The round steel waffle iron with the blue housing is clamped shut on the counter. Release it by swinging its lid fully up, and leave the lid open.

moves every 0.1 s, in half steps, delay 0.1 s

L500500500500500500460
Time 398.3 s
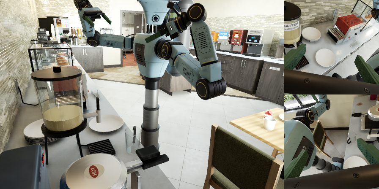C521 R445500521567555450434513426110e411524599 L511515459419547535535490593110e575559424

L501504496500498498460
L502512489499496496460
L504524477501492494460
L505538462500486490460
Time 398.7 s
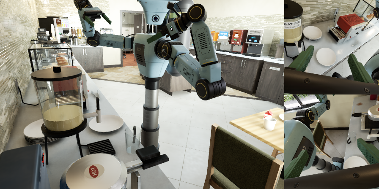C521 R445500521567555450434513426110e411524599 L512518457419549533531489594063e575561425

L506552446499480486460
L508566433501476482460e520540531
L511576427500472480466e547534546
L512580423500470478500e565520553
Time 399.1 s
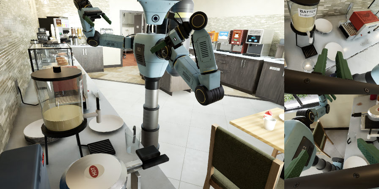C521 R445500520567555450434513426110e411524599 L513531444422559520513485598005e580570432

L514578422500470476500e571506554
L514578422500470476500e575492553
L514580420498470478500e559490546
L514580420498470478500e536496532
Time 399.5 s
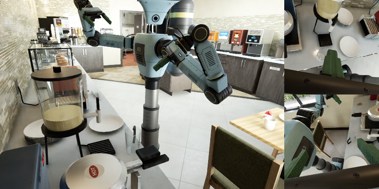C521 R445500521567555450434513426110e411524599 L517551425432573502486485598000e594570443

L514578420498470478500
L514578420500470478500
L516578422500470478500
L517578424498470476500
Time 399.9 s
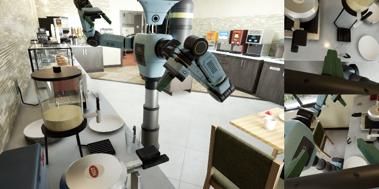C521 R445500520567555450434513426110e411524599 L520566410444582490466488593000e598569446

L515578424498470476500
L513574425498470478500
L512566433499474482500
L512554445499478484500
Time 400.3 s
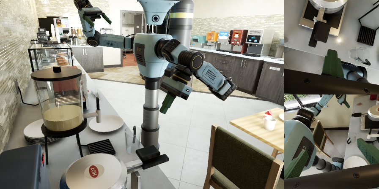C521 R445500520567555450434513426110e411524599 L523582395461590480446496584000e598567445

L509538460500484488500
L504524475499490492500
L501512486497494496500
hold
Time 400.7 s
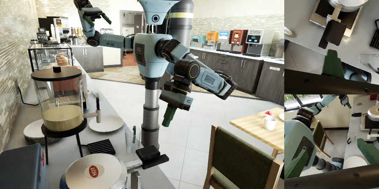C521 R445500520567555450434513426110e411524599 L525588388469592476439500579000e597565443

hold
L500502500
L500508502498500502500
L501518506497500505500
L502536510494500509500
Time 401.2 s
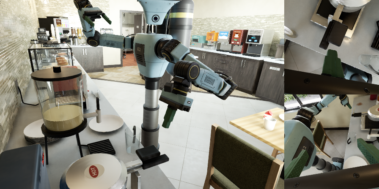C521 R445500520567555450434513426110e411524599 L525590389468591475439500579000e598567445

L502556512490500514500
L500574510487500517500e518546568
L493584507485500519500
L486584501484500521500
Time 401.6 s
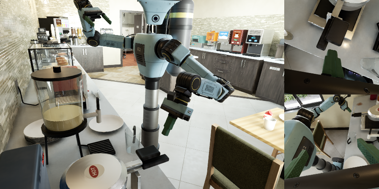C521 R445500521567555450434513426110e411524599 L524604391457584467439500579000e601576458

L477580494484498521500
L470570489485498519500
L465556486487500517500
L464540482488500514500
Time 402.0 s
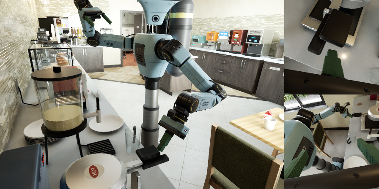C521 R445500521567555450434513426110e411524599 L519618389447575459439500579000e597586467

L466530482492500512500
L471518485495500507500
L480506489
L489492496
